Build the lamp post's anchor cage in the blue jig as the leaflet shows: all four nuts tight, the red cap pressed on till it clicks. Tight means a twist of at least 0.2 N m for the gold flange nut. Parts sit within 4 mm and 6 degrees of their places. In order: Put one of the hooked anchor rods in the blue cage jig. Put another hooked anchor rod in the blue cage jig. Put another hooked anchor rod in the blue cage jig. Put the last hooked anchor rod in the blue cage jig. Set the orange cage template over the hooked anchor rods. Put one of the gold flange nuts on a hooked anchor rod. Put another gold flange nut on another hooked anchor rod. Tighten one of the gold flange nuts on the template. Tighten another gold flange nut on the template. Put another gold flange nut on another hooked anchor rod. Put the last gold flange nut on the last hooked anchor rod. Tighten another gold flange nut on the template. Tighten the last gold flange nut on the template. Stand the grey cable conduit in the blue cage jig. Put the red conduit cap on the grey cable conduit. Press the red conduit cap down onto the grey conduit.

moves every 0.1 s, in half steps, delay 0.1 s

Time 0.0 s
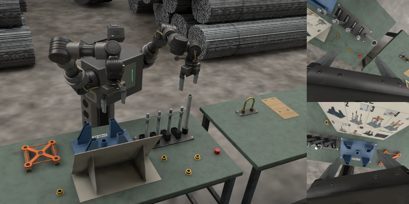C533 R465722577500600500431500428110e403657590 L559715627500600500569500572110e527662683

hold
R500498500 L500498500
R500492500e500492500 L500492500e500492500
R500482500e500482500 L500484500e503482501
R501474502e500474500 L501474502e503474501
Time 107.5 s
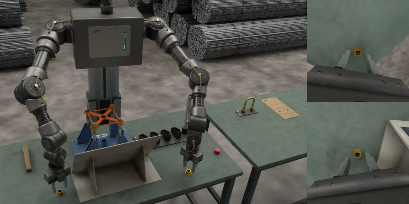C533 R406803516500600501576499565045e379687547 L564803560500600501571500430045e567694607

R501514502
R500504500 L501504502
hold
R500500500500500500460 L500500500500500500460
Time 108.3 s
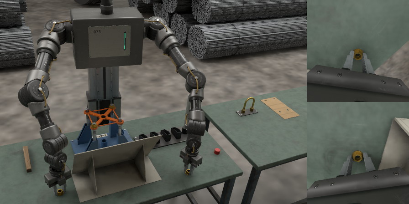C533 R406807516500600500576500565026e381690548 L564807560500600500570500429024e564697607

hold
hold
hold
R500484500500496500500 L500484500
R496464501500490500500 L500466500
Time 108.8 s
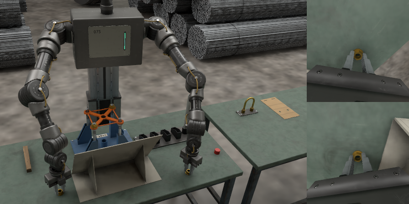C533 R406807516500600500576500565023e381690548 L564807560500600500570500429023e564697607

R475440507500466500500e445452488 L501434502500494500500
R455424516500438500500e420436490 L497408503500490500500
R449412531502418499500e406432499 L487392507500488500500
R460406544502406499500e410432504 L476384511502486499500
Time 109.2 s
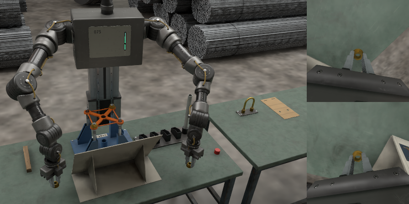C533 R400793518499600499550501586023e370681546 L564792560500600499574499433023e573689609

R497410556502404499500e443434501 L464390519503484501500e536438511
R534412566502406499500 L451394524503484501500
R561420570503414501500 L440406528501486502500e516442498
R571426570503418501500 L428416532501486502500e505430485
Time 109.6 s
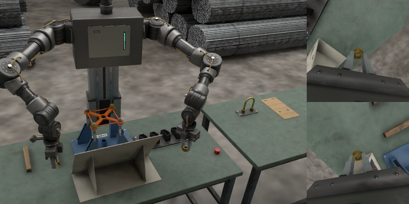C533 R401774531500600499483501599023e357666546 L555768564500600499581499441023e582676612

R576428571503420501500 L416422527503486501500e486424467
R573428570500420500500 L405426519503486501500e469424454
R573428570500420500500 L399434504502486499500
R573428570503420501500 L395444491502484499500e434432434
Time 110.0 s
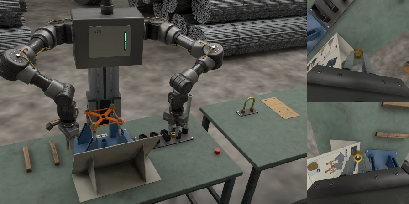C533 R418758546500600499430501571023e367654542 L537751569500600499587500450023e580660607

R573428570503422501500 L395454478503484501500e419440433
R575428569502422499500 L393460468501486502500e410450436
R570434566503426501500 L392464464500486500500e403460441
R563438558501434502500 L392464460500488500500e405468449
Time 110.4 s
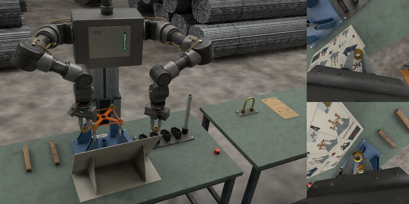C533 R434742561500600500402500520023e384642541 L514741563500600500592500460023e564648593

R546456545500450500500 L398470464500488500500e409480458
R527472529502470499500 L410470466498488501500
R514486514502486499500 L432478475498492501500
L456486484500496500500
